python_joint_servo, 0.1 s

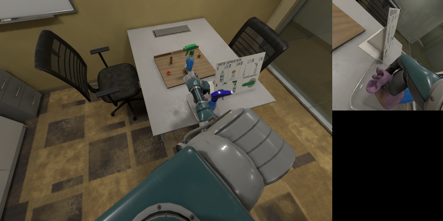R joints 6 23 21 77 -24 -88 84, 372 -569 148, -6 -8 -99, -32 -94 10, 19, tips 10 14 124, 21 47 125, 6 50 127, -12 49 122, -28 87 110. Torso joints 900. Base. Head -37 62. Camera 104 -44 852, 37 -28 -88, -60 -80 0
arm.servo_j([0.110, 0.404, 0.374, 1.337, -0.415, -1.538, 1.462])
arm.gripper.move(0.019)
arm.move_thumb(0.010, 0.014, 0.124)
arm.move_index(0.021, 0.047, 0.125)
arm.move_middle(0.006, 0.050, 0.127)
arm.move_ring(-0.012, 0.049, 0.122)
arm.move_little(-0.028, 0.087, 0.110)
torso.move(0.900)
base.move(0.000, 0.000, 0.000)
head.move(-0.644, 1.082)

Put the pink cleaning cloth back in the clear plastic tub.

arm.servo_j([0.114, 0.405, 0.374, 1.334, -0.415, -1.542, 1.463])
arm.gripper.move(0.004)
arm.move_thumb(0.018, 0.051, 0.114)
arm.move_index(0.018, 0.028, 0.115)
arm.move_middle(0.005, 0.037, 0.120)
arm.move_ring(-0.011, 0.043, 0.119)
arm.move_little(-0.027, 0.088, 0.110)
head.move(-0.643, 1.082)
